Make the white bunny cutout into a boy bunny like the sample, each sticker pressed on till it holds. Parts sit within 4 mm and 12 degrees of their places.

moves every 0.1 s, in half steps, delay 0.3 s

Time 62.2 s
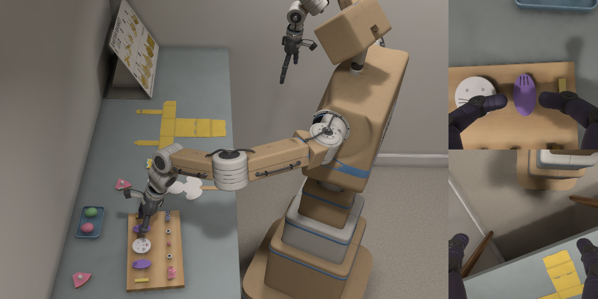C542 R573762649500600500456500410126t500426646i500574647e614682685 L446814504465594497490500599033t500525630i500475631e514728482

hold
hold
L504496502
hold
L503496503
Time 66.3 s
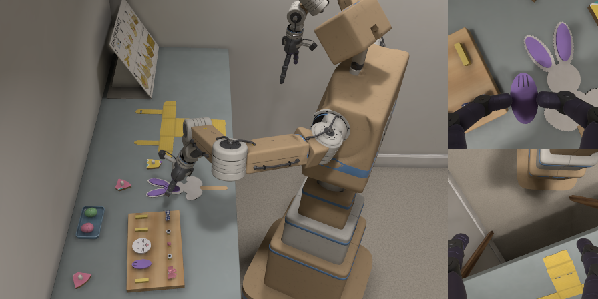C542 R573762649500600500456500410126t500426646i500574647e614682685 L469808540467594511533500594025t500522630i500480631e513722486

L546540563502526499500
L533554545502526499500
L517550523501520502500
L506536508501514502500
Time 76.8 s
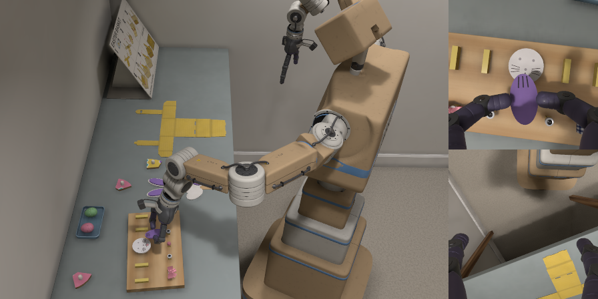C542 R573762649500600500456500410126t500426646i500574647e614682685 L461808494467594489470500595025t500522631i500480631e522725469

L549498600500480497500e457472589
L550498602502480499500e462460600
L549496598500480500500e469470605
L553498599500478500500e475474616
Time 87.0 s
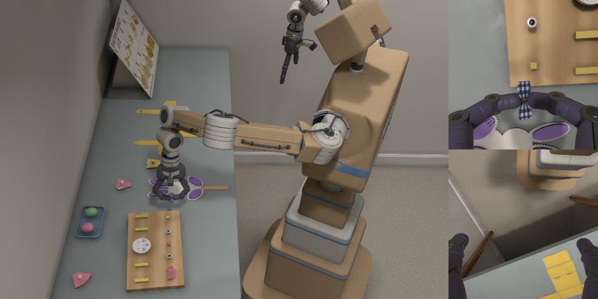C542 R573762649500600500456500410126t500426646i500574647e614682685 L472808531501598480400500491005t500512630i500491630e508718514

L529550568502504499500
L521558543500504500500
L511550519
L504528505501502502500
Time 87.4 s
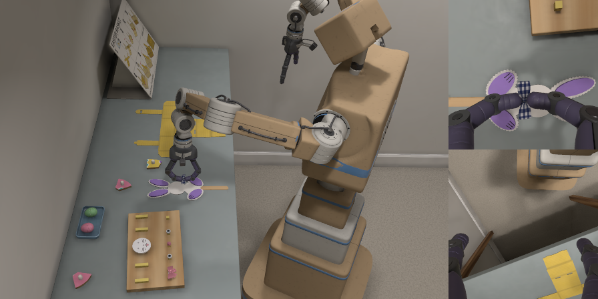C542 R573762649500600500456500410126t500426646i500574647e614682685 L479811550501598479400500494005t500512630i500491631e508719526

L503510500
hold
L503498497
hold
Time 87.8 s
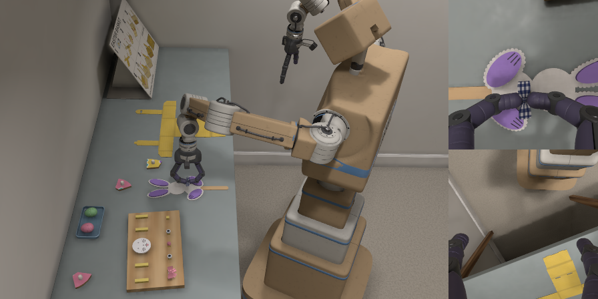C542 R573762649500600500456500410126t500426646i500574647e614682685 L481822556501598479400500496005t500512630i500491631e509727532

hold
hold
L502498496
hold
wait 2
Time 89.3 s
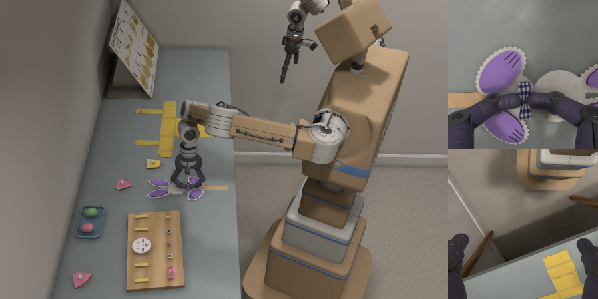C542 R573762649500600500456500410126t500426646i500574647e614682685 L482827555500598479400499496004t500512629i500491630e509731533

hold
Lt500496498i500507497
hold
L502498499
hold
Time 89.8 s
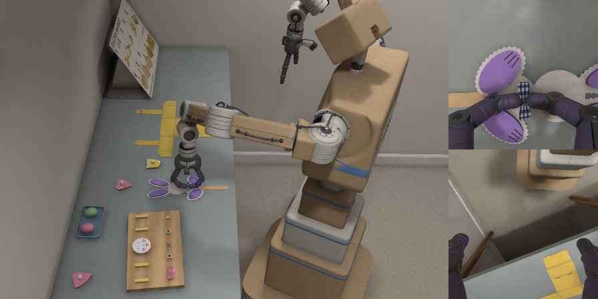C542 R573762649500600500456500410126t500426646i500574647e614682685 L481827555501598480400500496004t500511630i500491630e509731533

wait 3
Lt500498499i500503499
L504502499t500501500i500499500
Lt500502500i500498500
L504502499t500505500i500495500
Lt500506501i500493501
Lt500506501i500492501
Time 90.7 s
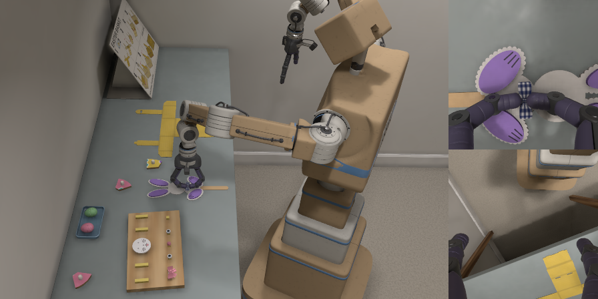C542 R573762649500600500456500410126t500426646i500574647e614682685 L481827556501598480400500496005t500512629i500490630e509731533

Lt500505501i500493501
Lt500504501i500494501
L502498499
L499494498t500502502
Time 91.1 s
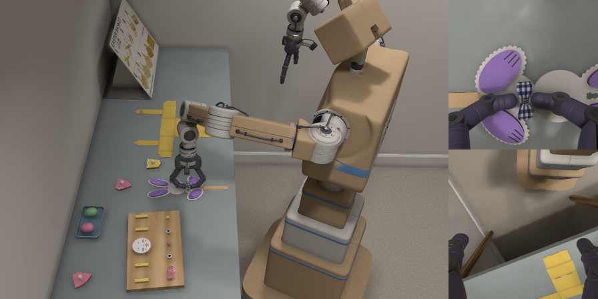C542 R573762649500600500456500410126t500426646i500574647e614682685 L482828556501598480400500496015t500517629i500485630e509731533

L497494497t500500501
L496494498t500496499i500503499
L496496498t500493498i500508497
L497496497t500493497i500509496
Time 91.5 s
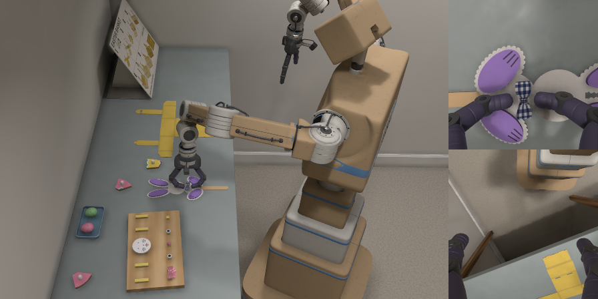C542 R573762649500600500456500410126t500426646i500574647e614682685 L481827556501598480400500496023t500520630i500481631e509731533

L499496498
Lt500503501i500497502
hold
Lt500504502
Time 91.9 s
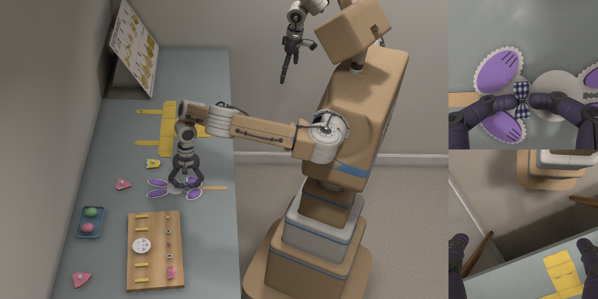C542 R573762649500600500456500410126t500426646i500574647e614682685 L480827555501598480400500496009t500513628i500488628e509731534

Lt500502501
L506498498t500513501i500487501
L509496498t500519506i500479507
L509490498t500518506
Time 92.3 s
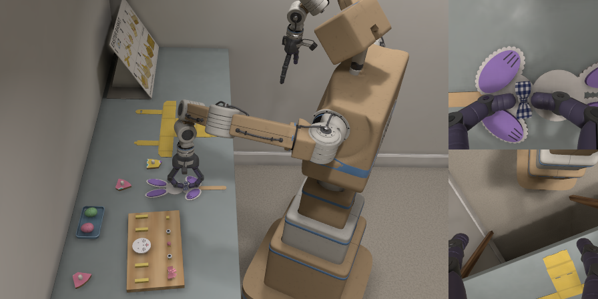C542 R573762649500600500456500410126t500426646i500574647e614682685 L480827556501598480400500496016t500517629i500484630e509731534

L506484498
L503476497498506501500t500506502i500491503
L500460494498512501500t500502501i500497501
L496442483497522500500t500499500i500499500
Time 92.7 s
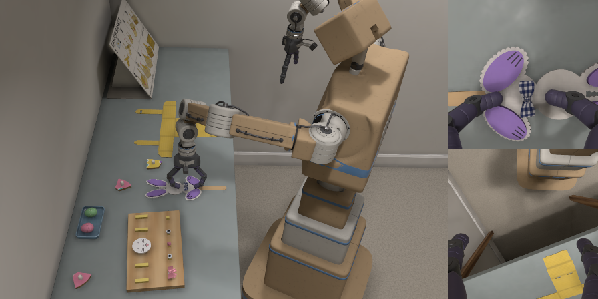C542 R573762649500600500456500410126t500426646i500574647e614682685 L481826555501598480400500496054t500536635i500465637e509730533

L487426463496532501500t500499500i500501500
L476432441496536501500
L465452419494538500500t500501501
L459476409494538500500
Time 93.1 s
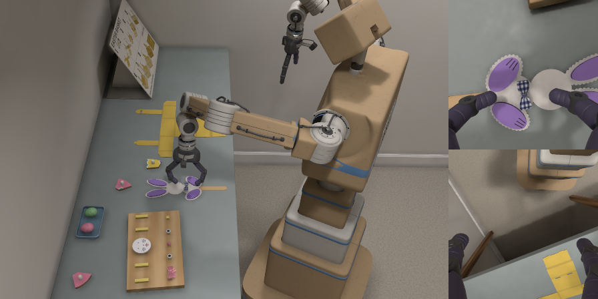C542 R573762649500600500456500410126t500426646i500574647e614682685 L479817553498598478400500509058t500537636i500462637e509724530

L457488403494540502500
L458496402495540504500
L458496402495538504500
L457498403495538504500e506514427
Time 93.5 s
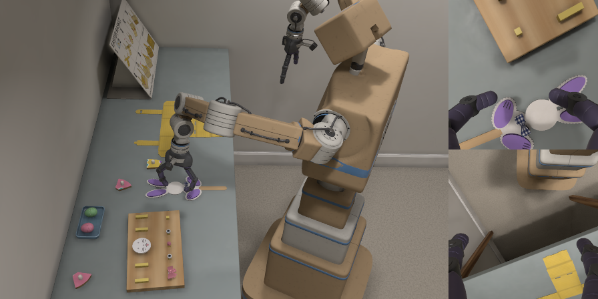C542 R573762649500600500456500410126t500426646i500574647e614682685 L471808536491597477407500537058t500537637i500463637e508715518

L457498406495538504500e508526425
L457498400495540504500e512528424
L457498403495540504500e517530428
L461502407495540504500e520536433
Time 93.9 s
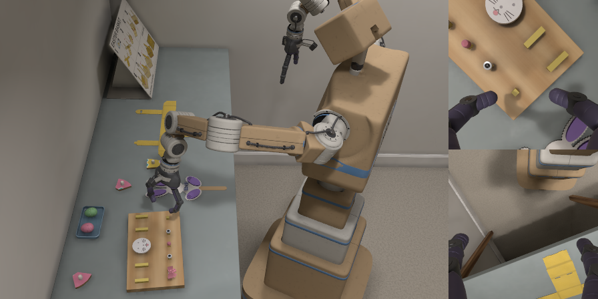C542 R573762649500600500456500410126t500426646i500574647e614682685 L461808515482596478421500561058t500537637i500463637e510715502

L464508418497540505500e519532445
L474516438497534505500e515526461
L486520462497526505500e511526473
L496516483498516504500e505522485
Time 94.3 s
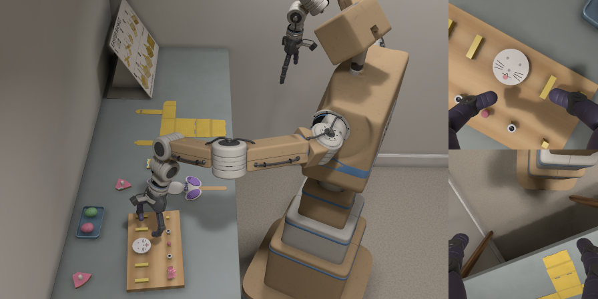C542 R573762649500600500456500410126t500426646i500574647e614682685 L452809495474595482442500581058t500537637i500463637e513722485

Le500512497
hold
hold
hold
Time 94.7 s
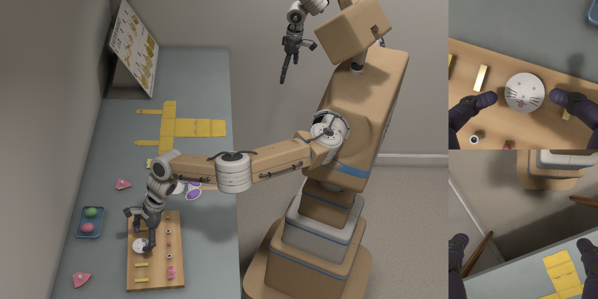C542 R573762649500600500456500410126t500426646i500574647e614682685 L448813487469594485456500590058t500537637i500463637e516727478

hold
hold
L504496502
hold
L503496503
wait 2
L504514502
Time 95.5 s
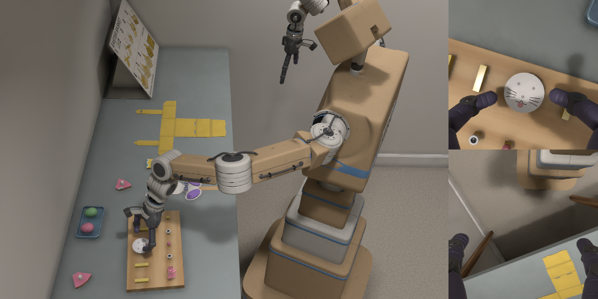C542 R573762649500600500456500410126t500426646i500574647e614682685 L448813487469594485456500590058t500537637i500463637e516727478

L506532500499498498500
L503530500
L501518502
L503506500
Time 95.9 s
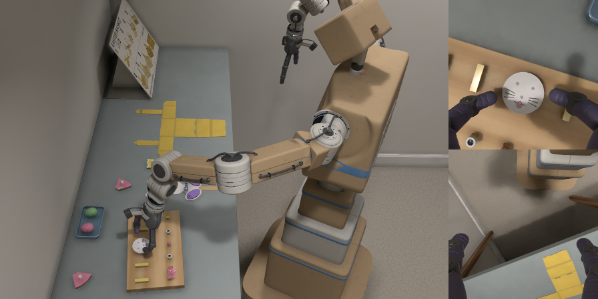C542 R573762649500600500456500410126t500426646i500574647e614682685 L448816488469594485456500590058t500537637i500463637e516728478

hold
hold
hold
L502500499t500496495i500505494
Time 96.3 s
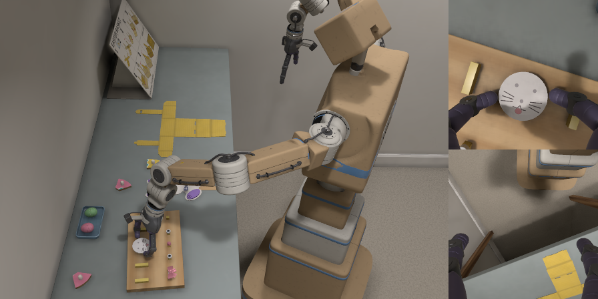C542 R573762649500600500456500410126t500426646i500574647e614682685 L448820488470594484455501590058t500537637i500463637e515730480

L502504499t500495493i500505493
Li500505494
L503498500t500499501i500500501
Lt500500505i500503502
Lt500499504i500505501
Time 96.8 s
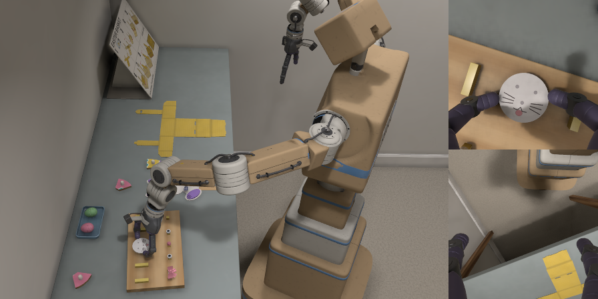C542 R573762649500600500456500410126t500426646i500574647e614682685 L448821487470594484455500590051t500534632i500467632e515731480

Li500506498
Lt500496498
L503498500i500505497
L503492500
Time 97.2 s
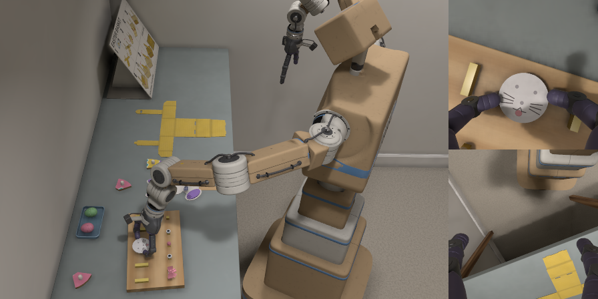C542 R573762649500600500456500410126t500426646i500574647e614682685 L448821487470594485455500590050t500535635i500468633e515731480

L504482502
L505466506501500502500
L507454515t500496498i500505498
L515448540500502500500i500506498
L521450568t500495498
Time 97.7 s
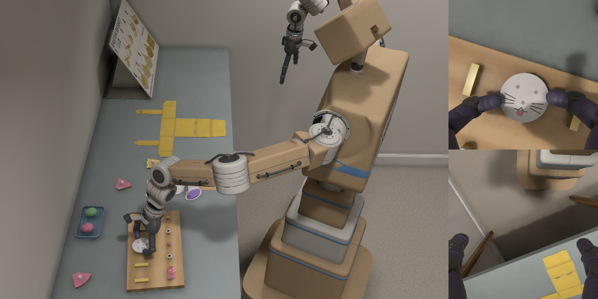C542 R573762649500600500456500410126t500426646i500574647e614682685 L448820487470594485456500590047t500533634i500469631e515730480

L528464589500502500500t500495498
L532482596500504500500
L533492598
L534496599
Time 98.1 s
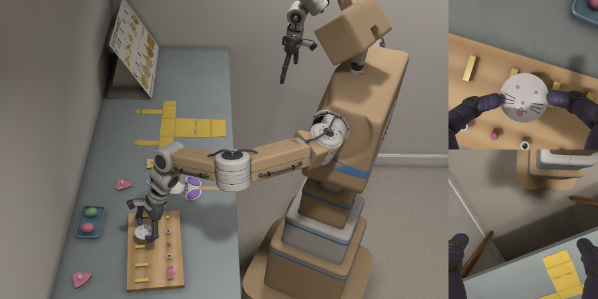C542 R573762649500600500456500410126t500426646i500574647e614682685 L451809498469594485457499590048t500534633i500469631e515725481

L536496601500502500500
L536496601500504500500
L534498599e482488581
L533500601502502499500e485482591
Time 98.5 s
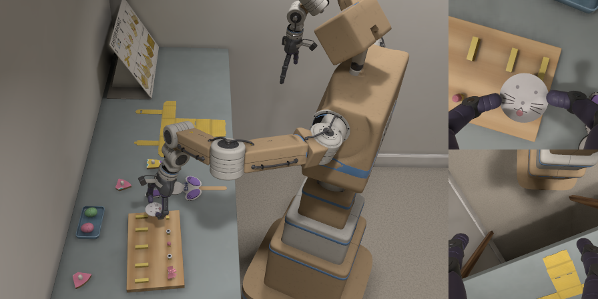C542 R573762649500600500456500410126t500426646i500574647e614682685 L457808517468594486458500591048t500534633i500469631e511724489

L532508599502504499500e490494587
L532520593e493512585
L525538573500502500500
L519552550500502500500
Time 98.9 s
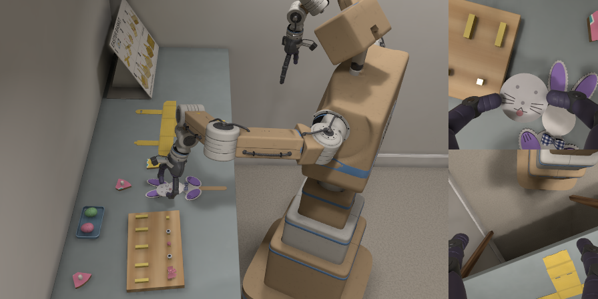C542 R573762649500600500456500410126t500426646i500574647e614682685 L463808538468594486460500592048t500534633i500469631e508721505

L512548527
L506536510500502500500
L503518500
L503504500
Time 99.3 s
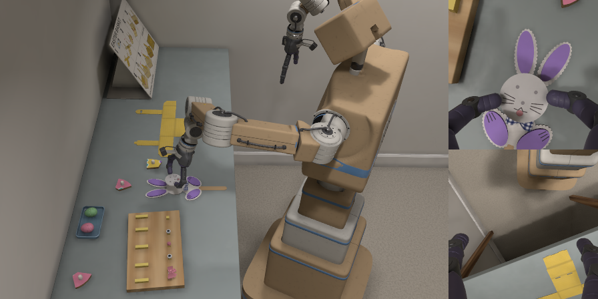C542 R573762649500600500456500410126t500426646i500574647e614682685 L469816554468594487462500592048t500534633i500469631e507726520

L502498499
hold
hold
hold
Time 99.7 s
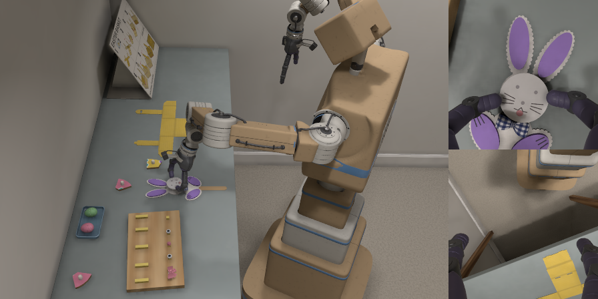C542 R573762649500600500456500410126t500426646i500574647e614682685 L469822556468594487462500593048t500534633i500469631e507729522

hold
Lt500494497
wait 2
L503514495501502502500
L505528493
L505528496500502500500
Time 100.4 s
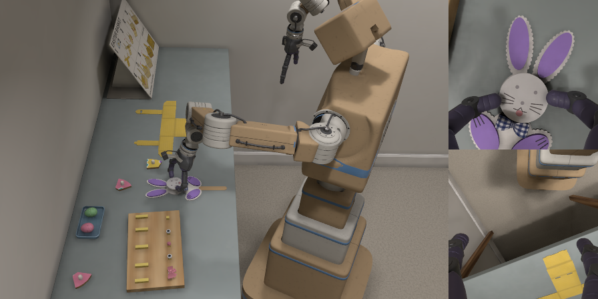C542 R573762649500600500456500410126t500426646i500574647e614682685 L469822556468594487462500593048t500533632i500468631e507729522

L503518500
L503506500
hold
hold
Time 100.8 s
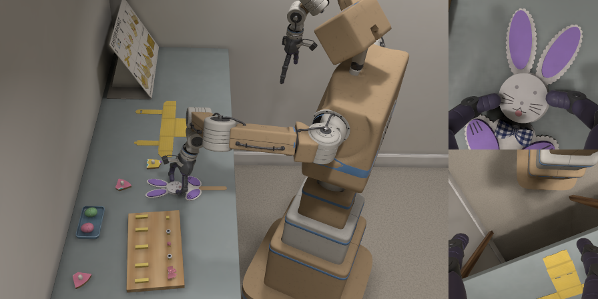C542 R573762649500600500456500410126t500426646i500574647e614682685 L469827555468594487463500593048t500533632i500468632e507732521

L503500500t500498500i500504500
L503496500t500499500i500500501
L504490499t500502503i500498503
L503484497t500503504i500496505
L502474499t500503504i500496505
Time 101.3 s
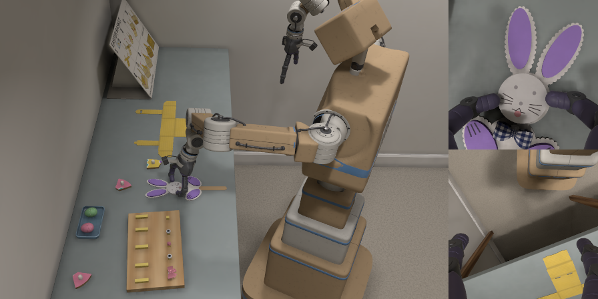C542 R573762649500600500456500410126t500426646i500574647e614682685 L469827555468594487464500593049t500532631i500467632e507732522

L503470500t500502502
L503478500
Lt500501500
hold
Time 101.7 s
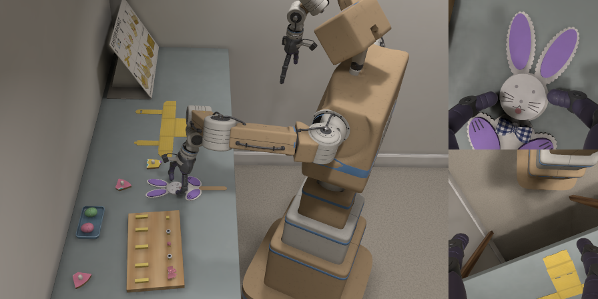C542 R573762649500600500456500410126t500426646i500574647e614682685 L469823555468594488464500593056t500535635i500463636e507731521

Lt500502501
L503494497t500499499i500507494
L503478495500502500500t500488494i500513493
L502458487500504500500t500488494i500512494
L501442465500508500500i500510498
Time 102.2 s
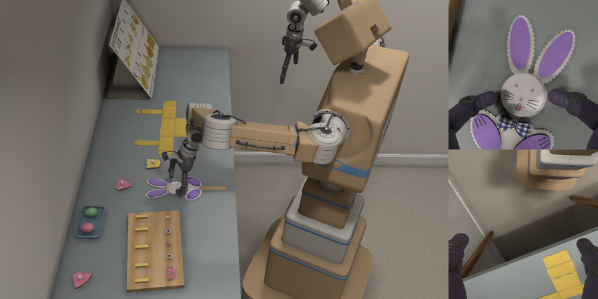C542 R573762649500600500456500410126t500426646i500574647e614682685 L469822555468594487464500593057t500537636i500463637e507729520

L502438438502510499500
L502454412502510499500i500505500
L501474399500510500500t500497500i500505500
L500488392500510500500t500495499i500502499e524496401
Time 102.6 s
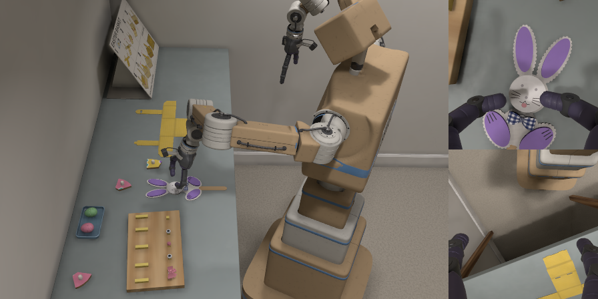C542 R573762649500600500456500410126t500426646i500574647e614682685 L469814552467594488467500594034t500525630i500475631e507725515

L500496392500510500500t500493499i500503498e532498402
L500498392500510500500t500496500i500502500e539506404
L500496395500510500500t500502500i500502500
L502498391497510500500t500501500i500505499
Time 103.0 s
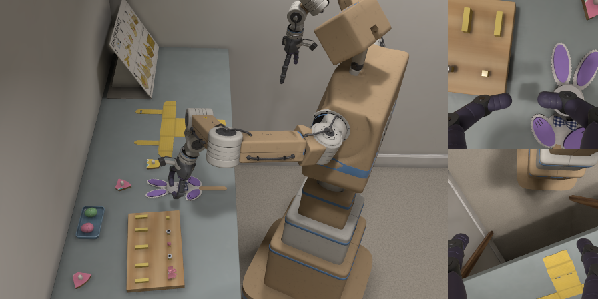C542 R573762649500600500456500410126t500426646i500574647e614682685 L469808532467594492474499597025t500523630i500480631e511721492

L502502394497510500500i500501500
L502510407500508500500t500497499i500503498
L501518418500508500500t500498501i500498501
L502522446498508501500t500499501
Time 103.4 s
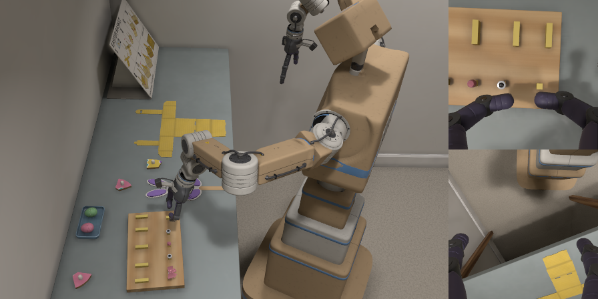C542 R573762649500600500456500410126t500426646i500574647e614682685 L469808505467594495483499598020t500520629i500484630e524725467

L502522472498506501500
L502514490
hold
hold
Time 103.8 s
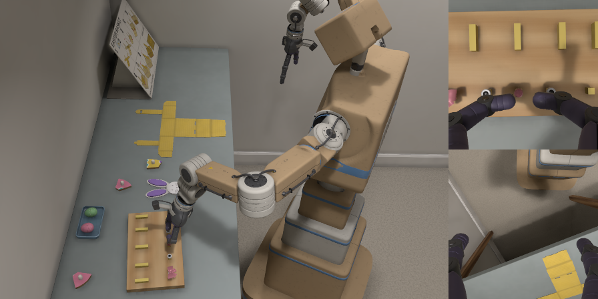C542 R573762649500600500456500410126t500426646i500574647e614682685 L469812491467594497488499599018t500518630i500483630e530729460

hold
L503496500
L503498500
L504514502
L504528502
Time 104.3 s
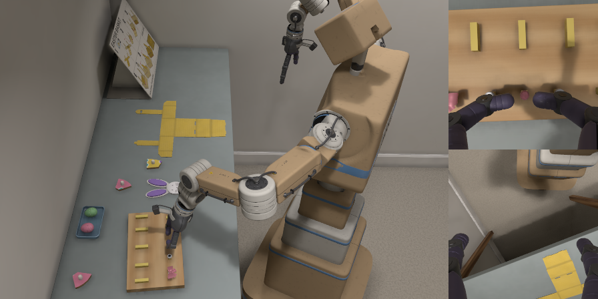C542 R573762649500600500456500410126t500426646i500574647e614682685 L469815490466594497489499599019t500518630i500483630e531729460

L504528502
L503518500
L503506500
hold
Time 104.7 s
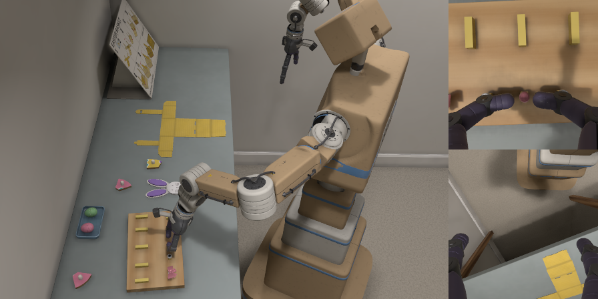C542 R573762649500600500456500410126t500426646i500574647e614682685 L469819490467594497489500599019t500518630i500483630e530730460

hold
L501496502
Lt500495500i500505500
hold
Lt500495500
Lt500497500i500505500
